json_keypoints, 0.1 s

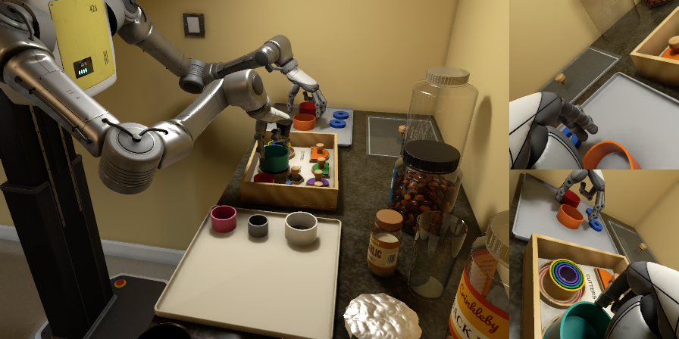R 595 63 75, 1 1 -100, 58 82 1, 51, tips 12 8 134, 17 102 137, 7 48 70, -11 45 62. L 640 406 61, 0 0 -100, -98 18 0, 89, tips 10 2 134, 26 -104 136, 7 -104 135, -11 -44 71. Base. Camera 783 -948 573, -20 85 -48, 97 22 -1
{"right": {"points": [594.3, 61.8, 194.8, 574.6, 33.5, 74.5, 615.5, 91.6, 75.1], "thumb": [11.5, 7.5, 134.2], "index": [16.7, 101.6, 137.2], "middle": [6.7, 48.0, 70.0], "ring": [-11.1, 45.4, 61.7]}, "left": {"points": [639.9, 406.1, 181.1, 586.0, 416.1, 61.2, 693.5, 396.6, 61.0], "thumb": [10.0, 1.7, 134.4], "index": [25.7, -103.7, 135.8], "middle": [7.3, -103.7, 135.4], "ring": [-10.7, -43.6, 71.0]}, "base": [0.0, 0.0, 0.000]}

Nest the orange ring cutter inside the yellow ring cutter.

{"right": {"points": [593.8, 61.3, 191.8, 578.4, 39.3, 71.6, 610.5, 84.9, 72.1], "thumb": [11.7, 13.6, 134.3], "index": [16.6, 101.3, 137.0], "middle": [6.7, 48.0, 69.9], "ring": [-11.0, 44.8, 62.4]}, "left": {"points": [640.2, 405.8, 171.8, 586.3, 415.8, 51.9, 693.8, 396.4, 51.7], "thumb": [10.1, 1.6, 134.4], "index": [25.7, -103.8, 135.7], "middle": [7.3, -103.2, 135.4], "ring": [-10.7, -43.6, 71.1]}}
